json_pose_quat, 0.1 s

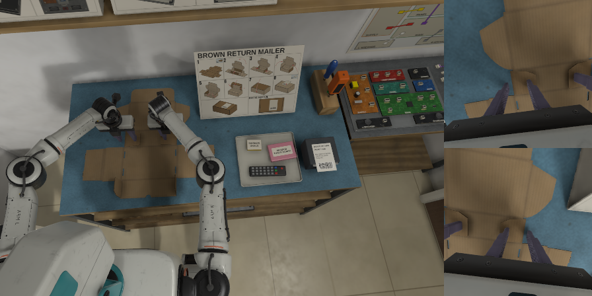R 605 -76 22, 0 -1 -100, 1 -100 1, 49. L 601 112 22, 0 0 -100, 2 -100 0, 50. Base. Camera 123 -264 1141, 35 -2 -94, -3 -100 1
{"right": {"position": [0.605, -0.076, 0.022], "rotation": [0.003, 1.000, 0.007, 0.001], "gripper": 0.049}, "left": {"position": [0.601, 0.112, 0.022], "rotation": [0.000, -1.000, -0.008, -0.001], "gripper": 0.050}, "base": [0.000, 0.000, 0.000]}

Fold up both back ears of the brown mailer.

{"right": {"position": [0.605, -0.076, 0.020], "rotation": [0.003, 1.000, 0.008, 0.000], "gripper": 0.050}, "left": {"position": [0.601, 0.111, 0.019], "rotation": [0.000, -1.000, -0.007, 0.000], "gripper": 0.051}}
